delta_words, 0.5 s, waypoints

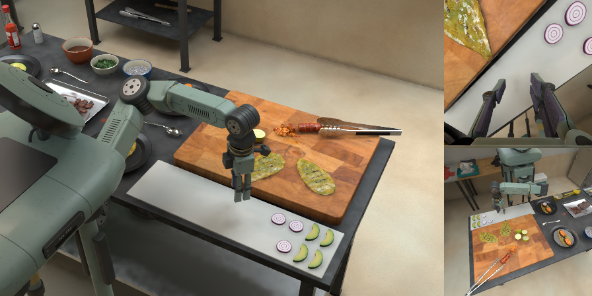R 56 1138 1133, -1 100 0, 31 0 -95, 47. Base. Camera 1228, 1 66 75, 100 -1 0

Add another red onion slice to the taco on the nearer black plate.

R right 100 down 1 near 51 cw 10 tipright 1
